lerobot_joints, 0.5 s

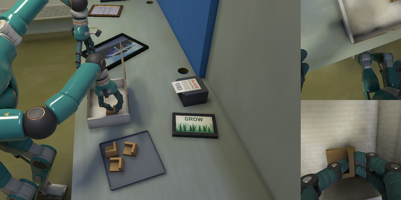R joints 115 12 -71 71 73 -88 63, 503 168 44, 17 5 -98, 93 34 17, 5, tips 0 -10 145, 12 11 146, -12 12 146. L joints -46 103 89 127 -63 85 -47, 341 325 175, 0 -17 -98, 0 -98 17, 126, tips 0 75 145, 12 -74 147, -12 -74 147. Torso joints 353. Base. Camera 791 -537 787, -13 72 -69, 98 17 -1
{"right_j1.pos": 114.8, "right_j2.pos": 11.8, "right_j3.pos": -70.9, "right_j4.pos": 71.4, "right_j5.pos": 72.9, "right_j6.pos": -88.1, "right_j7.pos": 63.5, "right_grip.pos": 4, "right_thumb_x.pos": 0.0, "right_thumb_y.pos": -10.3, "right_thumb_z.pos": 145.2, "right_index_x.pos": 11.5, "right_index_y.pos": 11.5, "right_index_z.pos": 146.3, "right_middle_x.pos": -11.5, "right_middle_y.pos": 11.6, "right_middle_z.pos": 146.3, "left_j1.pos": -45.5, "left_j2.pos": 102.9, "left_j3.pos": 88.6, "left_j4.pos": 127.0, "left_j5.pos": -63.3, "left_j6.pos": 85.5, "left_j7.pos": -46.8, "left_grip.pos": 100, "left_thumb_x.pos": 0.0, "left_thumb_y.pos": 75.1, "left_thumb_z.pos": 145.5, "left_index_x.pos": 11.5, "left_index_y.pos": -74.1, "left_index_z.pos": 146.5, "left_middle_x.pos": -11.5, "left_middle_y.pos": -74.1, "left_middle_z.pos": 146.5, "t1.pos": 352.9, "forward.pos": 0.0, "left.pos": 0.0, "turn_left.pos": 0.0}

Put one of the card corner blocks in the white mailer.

{"right_j1.pos": 114.2, "right_j2.pos": 11.6, "right_j3.pos": -71.3, "right_j4.pos": 71.2, "right_j5.pos": 72.4, "right_j6.pos": -87.5, "right_j7.pos": 63.4, "right_grip.pos": 0, "right_thumb_x.pos": 0.0, "right_thumb_y.pos": -4.3, "right_thumb_z.pos": 143.2, "right_index_x.pos": 11.5, "right_index_y.pos": 6.5, "right_index_z.pos": 144.3, "right_middle_x.pos": -11.5, "right_middle_y.pos": 6.6, "right_middle_z.pos": 144.3, "left_j1.pos": -45.5, "left_j2.pos": 102.9, "left_j3.pos": 88.6, "left_j4.pos": 127.0, "left_j5.pos": -63.3, "left_j6.pos": 85.5, "left_j7.pos": -46.8, "left_grip.pos": 100, "left_thumb_x.pos": 0.0, "left_thumb_y.pos": 75.1, "left_thumb_z.pos": 145.5, "left_index_x.pos": 11.5, "left_index_y.pos": -74.1, "left_index_z.pos": 146.5, "left_middle_x.pos": -11.5, "left_middle_y.pos": -74.1, "left_middle_z.pos": 146.5, "t1.pos": 352.9, "forward.pos": 0.0, "left.pos": 0.0, "turn_left.pos": 0.0}
